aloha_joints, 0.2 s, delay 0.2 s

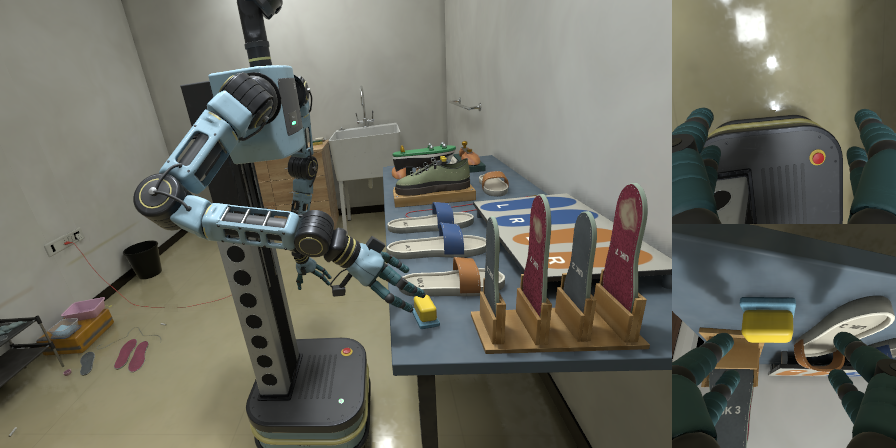R joints -48 36 26 118 -117 33 63, 380 -402 877, 72 16 -67, -22 97 0, 82, tips 19 -49 131, 19 49 131, -19 49 131, -19 -49 131. L joints -2 16 -113 36 -17 -40 -55, 14 275 497, 16 24 -96, 99 -7 15, 112, tips 19 66 131, 19 -66 131, -19 -66 131, -19 66 131. Torso joints 778. Base. Camera 364 -1043 1281, -15 92 -37, 98 11 -14
[-0.035, 0.279, -1.972, 0.626, -0.297, -0.698, -0.958, 1.00, 0.019, 0.066, 0.131, 0.019, -0.066, 0.131, -0.019, -0.066, 0.131, -0.019, 0.066, 0.131, -0.842, 0.632, 0.445, 2.054, -2.036, 0.583, 1.100, 0.73, 0.019, -0.049, 0.131, 0.019, 0.049, 0.131, -0.019, 0.049, 0.131, -0.019, -0.049, 0.131, 0.778, 0.000, 0.000, 0.000]

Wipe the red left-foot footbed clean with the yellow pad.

[-0.035, 0.279, -1.972, 0.627, -0.296, -0.699, -0.959, 1.00, 0.019, 0.066, 0.131, 0.019, -0.066, 0.131, -0.019, -0.066, 0.131, -0.019, 0.066, 0.131, -0.788, 0.645, 0.410, 2.000, -2.040, 0.576, 1.099, 0.65, 0.019, -0.044, 0.131, 0.019, 0.045, 0.131, -0.019, 0.045, 0.131, -0.019, -0.045, 0.131, 0.778, 0.000, 0.000, 0.000]
